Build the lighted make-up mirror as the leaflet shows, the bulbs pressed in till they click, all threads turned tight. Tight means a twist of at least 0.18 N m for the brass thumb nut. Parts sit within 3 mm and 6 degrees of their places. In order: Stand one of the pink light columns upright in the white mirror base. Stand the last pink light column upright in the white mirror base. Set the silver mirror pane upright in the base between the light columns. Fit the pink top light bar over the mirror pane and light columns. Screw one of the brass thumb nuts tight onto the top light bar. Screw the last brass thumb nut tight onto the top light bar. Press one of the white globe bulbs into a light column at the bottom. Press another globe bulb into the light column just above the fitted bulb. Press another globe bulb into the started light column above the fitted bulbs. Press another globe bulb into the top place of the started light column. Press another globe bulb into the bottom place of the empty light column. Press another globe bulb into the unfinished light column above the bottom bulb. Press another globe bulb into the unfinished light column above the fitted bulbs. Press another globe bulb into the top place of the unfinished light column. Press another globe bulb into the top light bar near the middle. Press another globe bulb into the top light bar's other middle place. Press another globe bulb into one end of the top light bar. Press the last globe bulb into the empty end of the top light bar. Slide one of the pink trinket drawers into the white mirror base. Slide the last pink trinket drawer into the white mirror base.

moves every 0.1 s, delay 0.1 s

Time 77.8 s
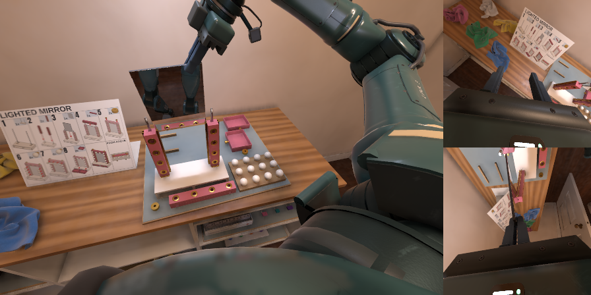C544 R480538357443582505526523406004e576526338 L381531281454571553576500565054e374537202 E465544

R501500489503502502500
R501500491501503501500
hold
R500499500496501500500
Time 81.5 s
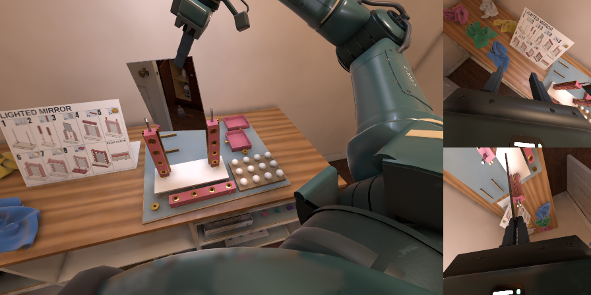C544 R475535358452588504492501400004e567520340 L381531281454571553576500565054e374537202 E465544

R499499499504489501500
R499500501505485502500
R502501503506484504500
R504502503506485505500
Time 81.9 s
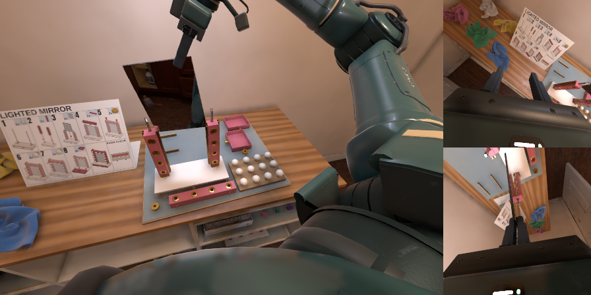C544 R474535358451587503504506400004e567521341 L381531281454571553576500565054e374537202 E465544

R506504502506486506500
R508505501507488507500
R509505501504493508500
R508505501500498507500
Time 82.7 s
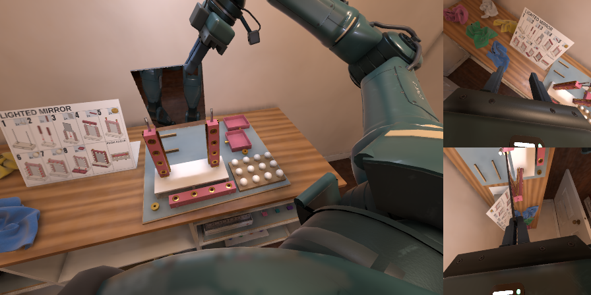C544 R479539360441581499526519405004e576527338 L381531281454571553576500565054e374537201 E465544

R500500496500500501500
R500499495500501501500
R500499496499501501500
R499500499498502501500
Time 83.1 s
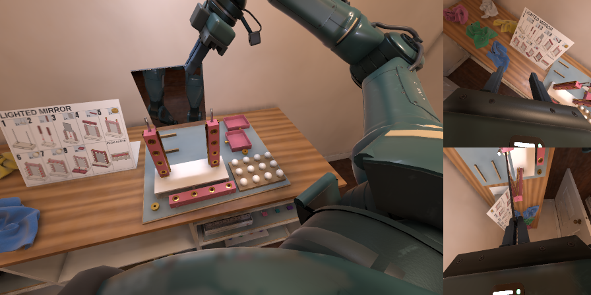C544 R480539359441581500525519405004e576528338 L381531281454571553576500565054e374537201 E465544

R498501505495501500500e497498501
R498502512491501499500e490496504
R497503519489499499500
R497504521489498499500
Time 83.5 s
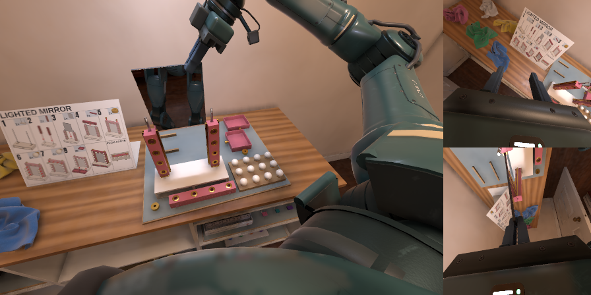C544 R479539362442581496524513404004e574527339 L381531281454571553576500565054e374537202 E465544

R498501514493499499500
R499499505
hold
hold
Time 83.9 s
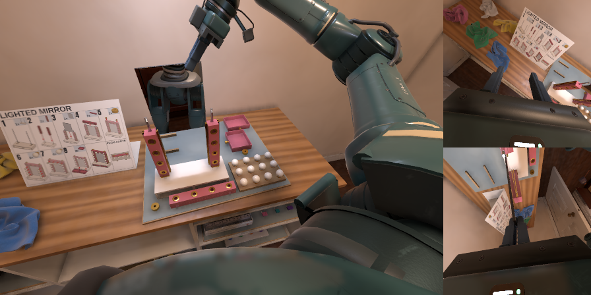C544 R478541367444582486527501404004e569527341 L381531281454571553576500565054e374537201 E465544

R502505502499500502500
R502511503497500502500
R501516502
R500519501
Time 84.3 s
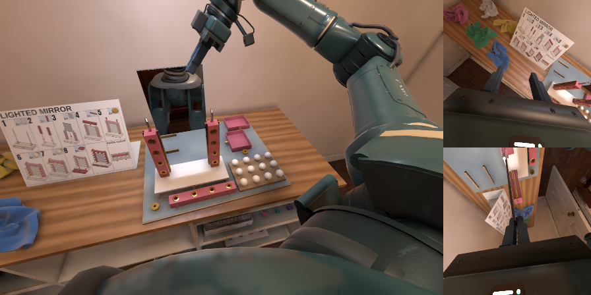C544 R479544368443581484526500404004e570528341 L381531281454571553576500565054e374537202 E465544

R500526500
R501531499
R501533500
R500531500e504507499
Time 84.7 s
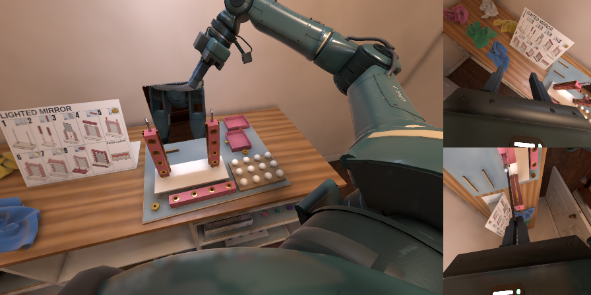C544 R479555368443580484526500404004e572533341 L381531281454571553576500565054e374537201 E465544

R500524499
R501516499500500499500
R501508500501500495500
R501502500503500490500
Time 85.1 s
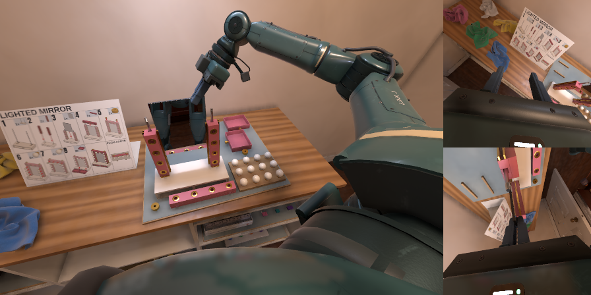C544 R479566368443581484526500404004e574536340 L381531281454571553576500565054e374537202 E465544

R503500501504500486500
R504501501504500485500
R504510501503500489500
R504520501
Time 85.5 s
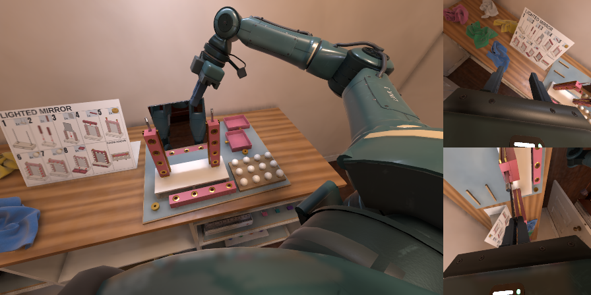C544 R478567368455589487527500404005e569533342 L381531281454571553576500565054e374537202 E465544

R504530501
R503536501
R503535501e499508501
R503530500e498505501
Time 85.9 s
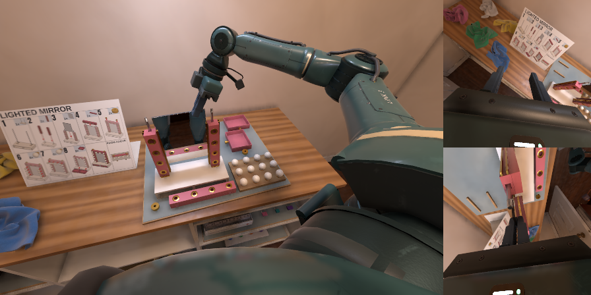C544 R479579368457590488527500404004e569537342 L381531281454571553576500565054e374537202 E465544

R503522500
R503515500500500497500
R502507501
hold
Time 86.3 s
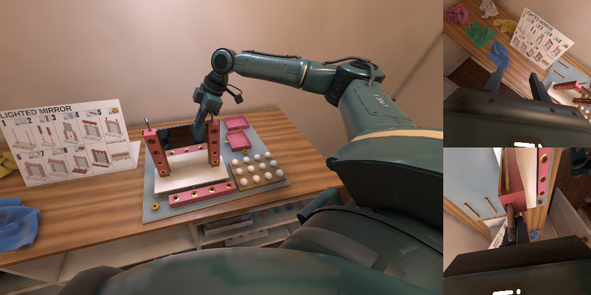C544 R479589368458590488527500404004e570540342 L381531281454571553576500565054e374537202 E465544

R502502500
hold
R501503500501500497516
hold
hold
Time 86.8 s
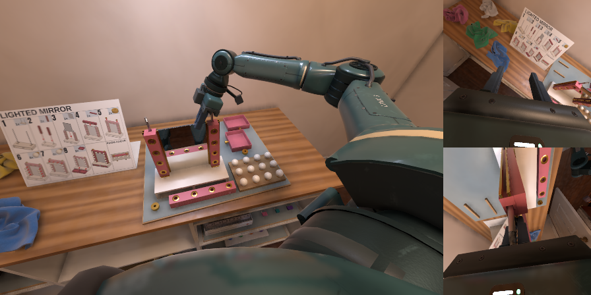C544 R479589368458590488527500404005e570540342 L381531281454571553576500565054e374537202 E465544

hold
R500498500
R503489500500500499500
R505478500
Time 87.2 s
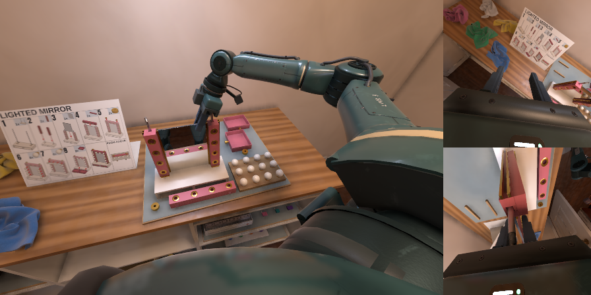C544 R479590368460591489527500404020e569540342 L381531281454571553576500565054e374537202 E465544

R505468491
R502467479500500500526
R493484464
R484506453e500499500
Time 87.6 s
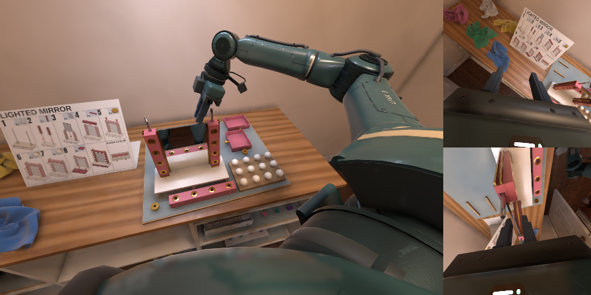C544 R481578364460591489526500404023e571536341 L381531281454571553576500565054e374537202 E465544

R483528453e497504501
R487542459500500499500e495509503
R493552469500500498500
R499558477501500497500
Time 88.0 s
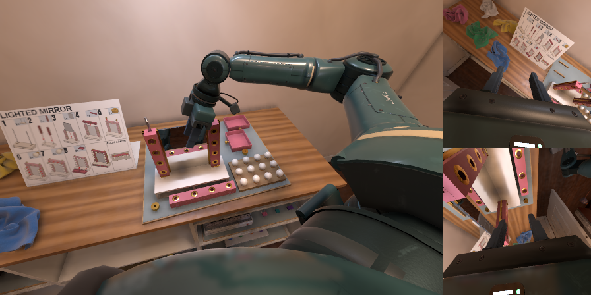C544 R475587345461592489526500404046e571538341 L381531281454571553576500565054e374537202 E465544

R505561483501499497500
R510560487501499498500
R513555490501500498500e501518497
R514548492500500498500e502514497
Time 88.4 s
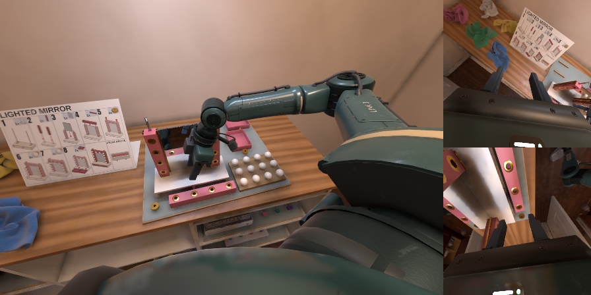C544 R477613336465593490527500404046e569547341 L381531281454571553576500565054e374537202 E465544

R511535494500500498500e501510498
R508523496
R504511499
hold
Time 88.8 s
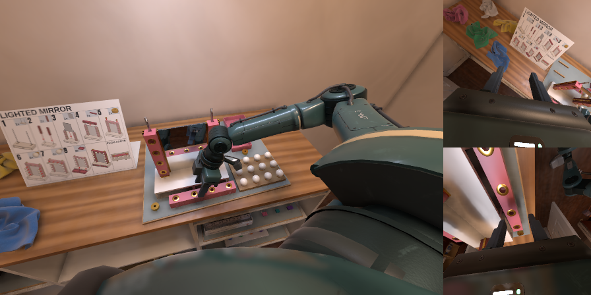C544 R481630333468594490527500404046e570552340 L381531281454571553576500565054e374537202 E465544

R500500500
hold
hold
R499509502
R498518503
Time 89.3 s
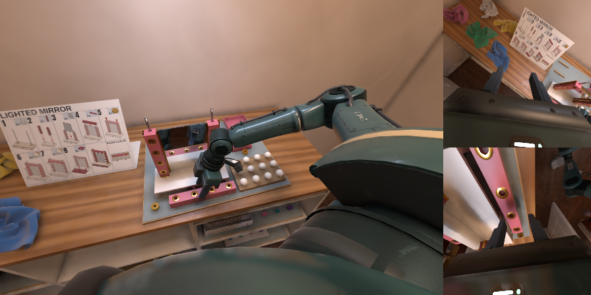C544 R482631334468594491527500404046e570552340 L381531281454571553576500565054e374537202 E465544

R499521503
R499517504501499500500
R499510505
R498503507
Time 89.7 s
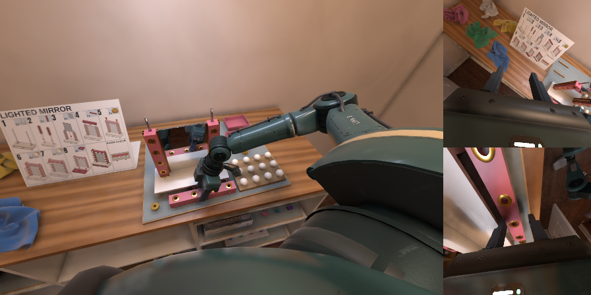C544 R481639335468594491528500404046e567556340 L381531281454571553576500565054e374537202 E465544

R498500508
R498499508
R497499510
R496499513
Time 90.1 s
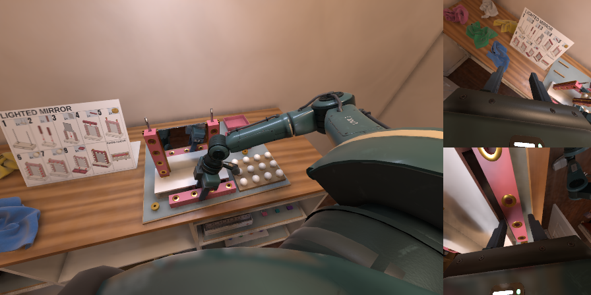C544 R481639337468594490528499404045e566556341 L381531281454571553576500565054e373537202 E465544

R496500513
hold
hold
hold
hold
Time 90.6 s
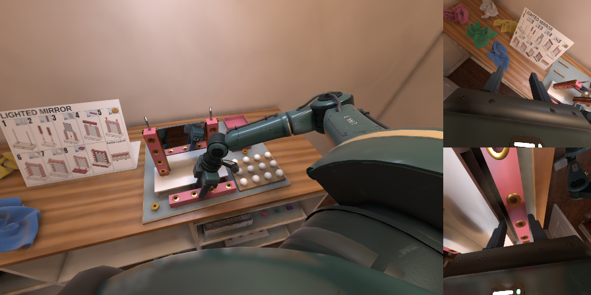C544 R480639339468594490528499404045e566556341 L381531281454571553576500565054e373537202 E465544

R499500501501500501497
R500502498
R501506495
R501509497
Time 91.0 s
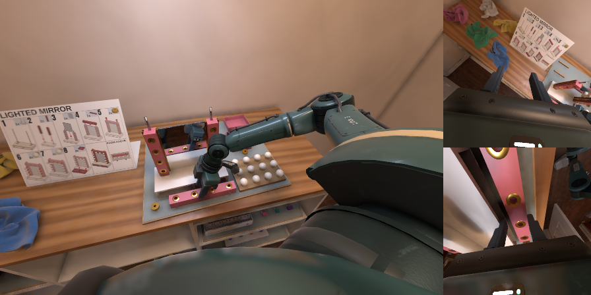C544 R480640338468594491528500404042e566556340 L381531281454571553576500565054e374537201 E465544

R500510499
R500509500500500500460
R500505500500500500460
R501503500500500499464
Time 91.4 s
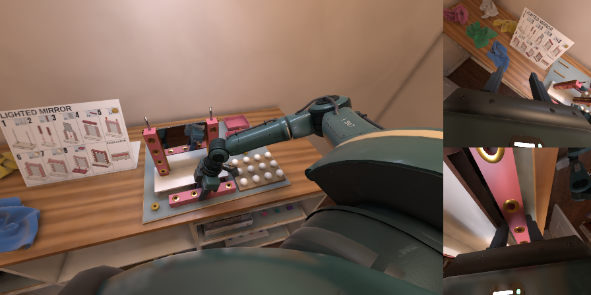C544 R480643338467594491528500404036e566558340 L381531281454571553576500565054e374537202 E465544

hold
R501501500
R501492500
R500479500501500500500e505487502
R498461503506500503500
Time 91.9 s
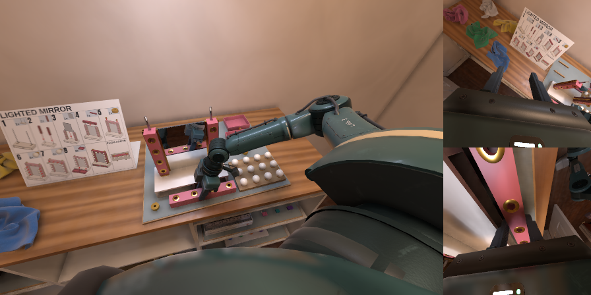C544 R481642338468594491528500404035e566558340 L381531281454571553576500565054e374537202 E465544

R498450505511500505500
R496442509519499508500
R494439513526498511500
R492438515529499512500
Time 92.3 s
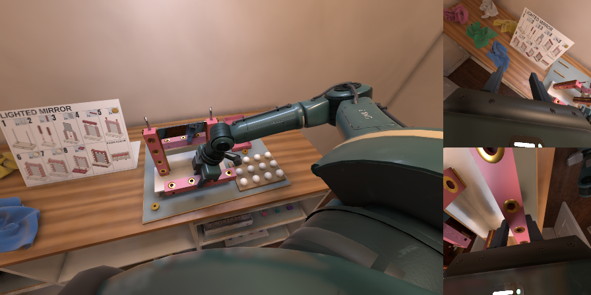C544 R479622340461592507528519406035e573549340 L381531281454571553576500565054e374537202 E465544

R491437517531499512500
R490440519532500510500
R490441521533501509500e498492502
R489443522533502508500
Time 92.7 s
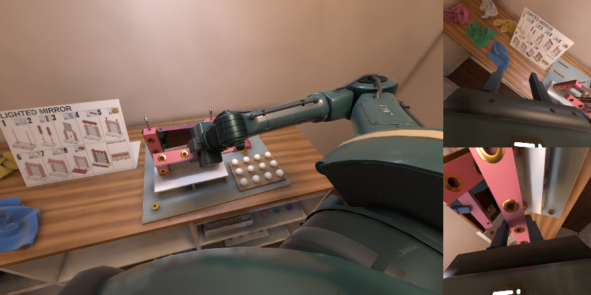C544 R475595348446571545522563426035e578545338 L381531281454571553576500565054e374537202 E465544

R488444523532503507500
R485446525525503505500
R483449527517502503500
R482461527509501502500
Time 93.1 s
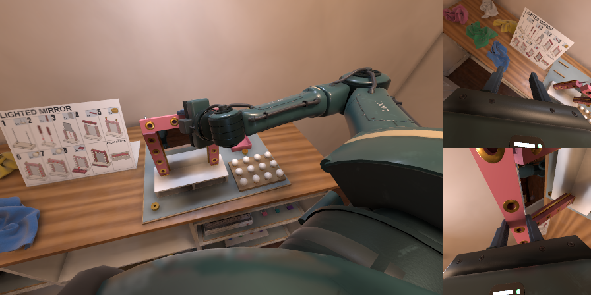C544 R470570358442539572512591460035e573543340 L381531281454571553576500565054e374537202 E465544

R484479523e489489505
R491498513e494496502
R497510504
R500510500
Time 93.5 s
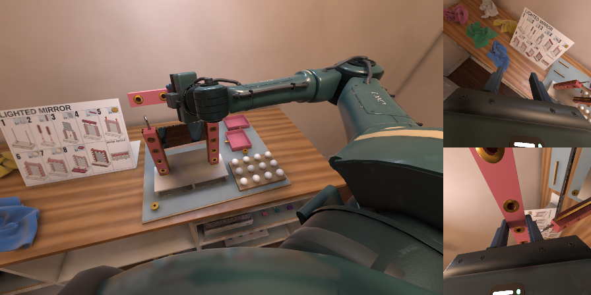C544 R464560367442532575510594467035e569539342 L381531281454571553576500565054e374537202 E465544

hold
hold
R501500500
R501500500
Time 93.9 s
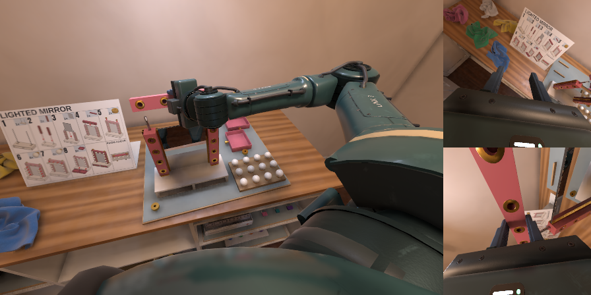C544 R463563367442532575510594467035e568541342 L381531281454571553576500565054e374537202 E465544

hold
hold
R501507497
R502513495501500499500
R502512496
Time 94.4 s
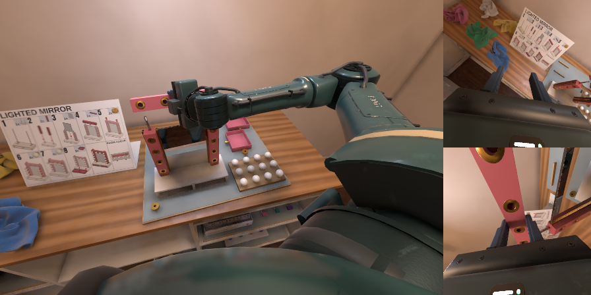C544 R464564367442532575510594467035e569542342 L381531281454571553576500565054e374537202 E465544

R501508498
R501505498
R501504497
R501504497
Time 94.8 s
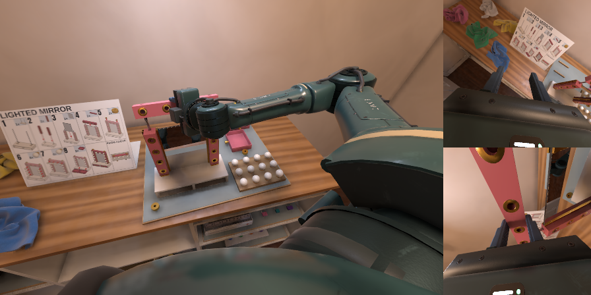C544 R464568365442531576510594469035e569544342 L381531281454571553576500565054e374537202 E465544

R501504496
R501505495503500500500
R502506494508499501500
R503503495513500504500
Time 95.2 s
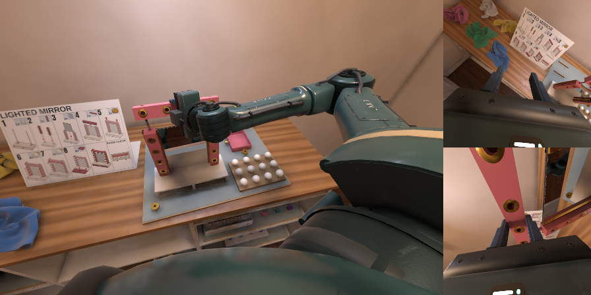C544 R465569364442529576509595471035e568545342 L381531281454571553576500565054e374537202 E465544

R503503495515500505500
R504503496515500506500
R505504496514500506500e499512498
R505506497511500505500e500508499
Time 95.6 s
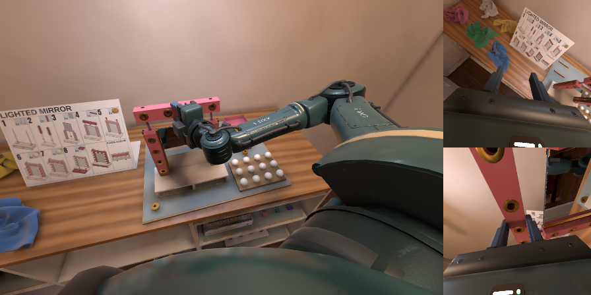C544 R465570363441507580501600492035e568551341 L381531281454571553576500565054e374537201 E465544

R504508498507500503500
R504509499
R503510500499501499500
R503507500
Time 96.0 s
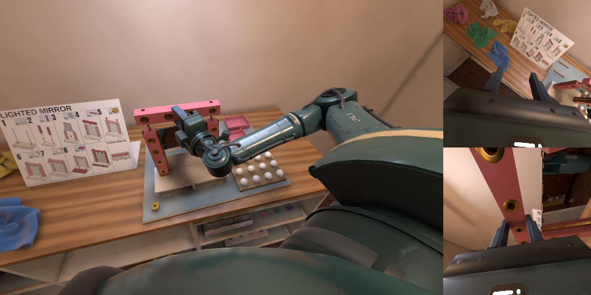C544 R465572362440494580496600505035e567554341 L381531281454571553576500565054e374537202 E465544

hold
hold
R502505501498501498500
R501509501497501497500
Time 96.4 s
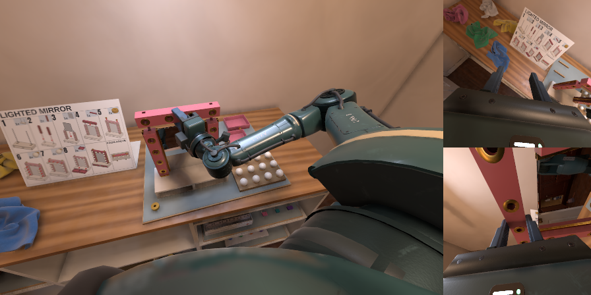C544 R465574362440496580498600504035e567555341 L381531281454571553576500565054e374537202 E465544

R500510501498501498500
R500512502
R501511501
R501510501
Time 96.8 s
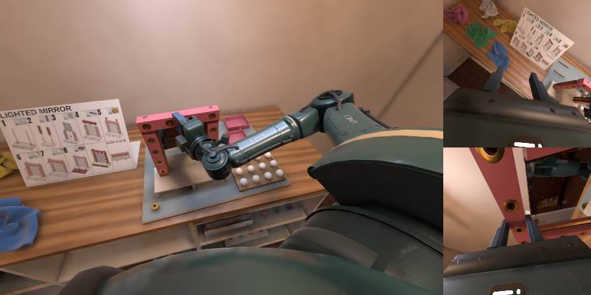C544 R465578362440500580501600501035e566556341 L381531281454571553576500565054e374537202 E465544

hold
R501502500
hold
hold
R501502501499500499515
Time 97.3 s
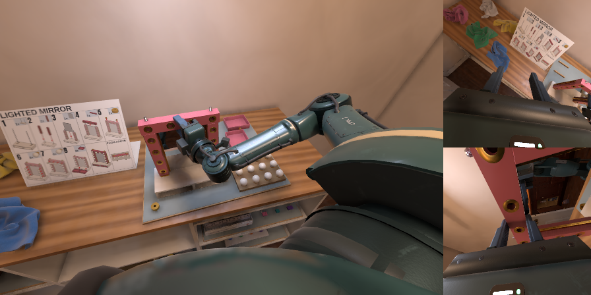C544 R465580363440499580500600501035e565557341 L381531281454571553576500565054e374537202 E465544

hold
hold
hold
R503500495
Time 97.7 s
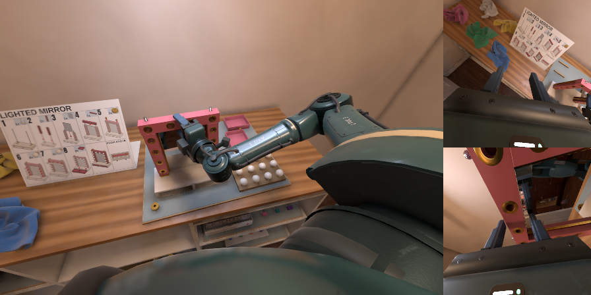C544 R465581363440500580501600500050e566557340 L381531281454571553576500565054e374537202 E465544

R509500486
R522501482497501501492
R537502484491501503500e532490490
R550504492484502504500
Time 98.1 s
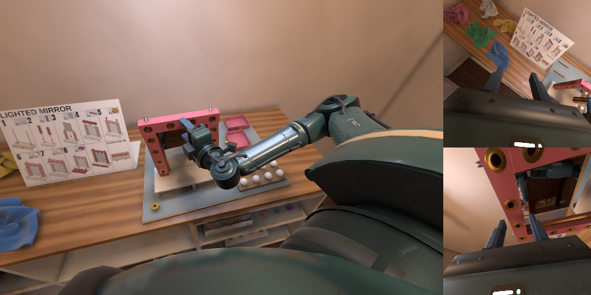C544 R472581357441503581500600497043e570557339 L381531281454571553576500565054e374537202 E465544

R558505504478503506500
R561506513473504507500
R561506518470506508500
R557506520470508508500
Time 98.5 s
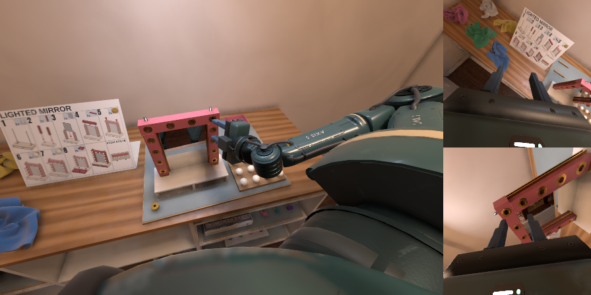C544 R497584360444527578491592462042e595546326 L381531281454571553576500565054e374537202 E465544

R549506521471510507500
R541507521471511506500
R534507523471513505500e508485485 Le499500500
R530509524471515505500e499487498
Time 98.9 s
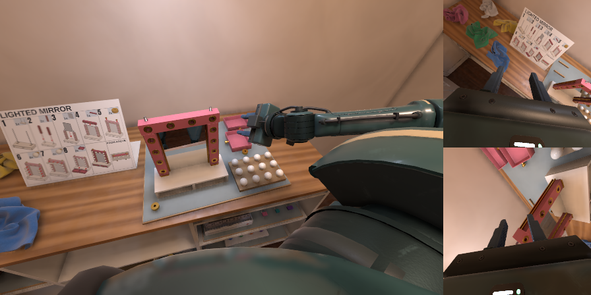C544 R518586370452554569473566429042e612536307 L381531281454571553576500565054e374537202 E465544

R525514525471518504500
R520518526471520503500
R514522526471521502500
R509527524472522500500
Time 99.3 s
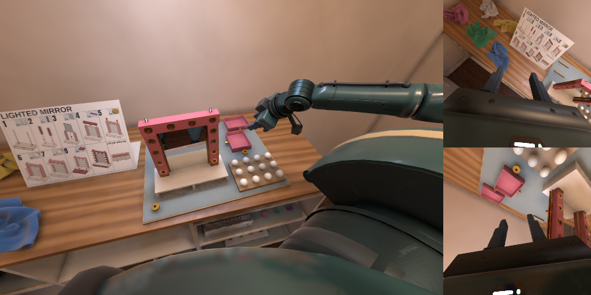C544 R529593381465579551449530420042e610535310 L381532281454571553576500565054e374538202 E465544

R505535522474524498500
R502541520475525497500e465528535
R499549518477526495500e460530534
R497555515479526493500
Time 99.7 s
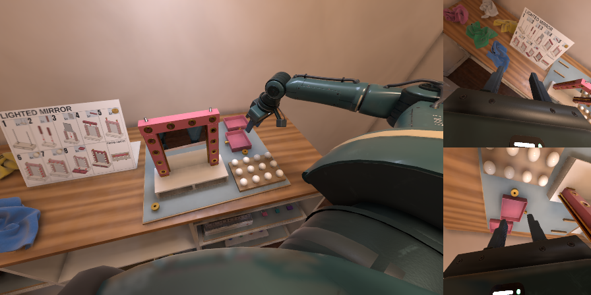C544 R530609391483595526422503437042e597544325 L381531281454571553576500565054e374538202 E465544

R496553513483523492500
R496550508486520492500
R497538506490515494500
R499525504494509496500
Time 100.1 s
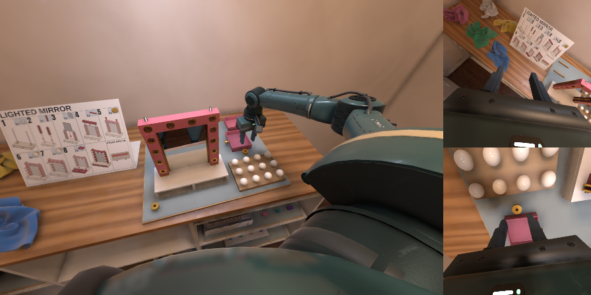C544 R528631395499600504406500466042e577556336 L381531281454571553576500565054e374538202 E465544

R500512502498504498500
hold
hold
hold
hold
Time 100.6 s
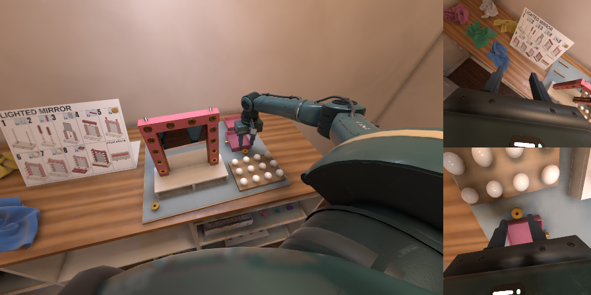C544 R528636396501600500404501471042e571559338 L381531281454571553576500565054e374538202 E465544

hold
R501507501
R501515501
R500520500
R499521500
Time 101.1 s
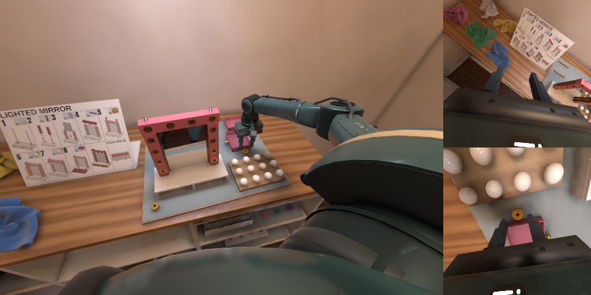C544 R528639396501600500404501471042e570561338 L381531281454571553576500565054e374538202 E465544

R500519500
R500514500500501501460
R501507500500501501460
R500502500500500500462
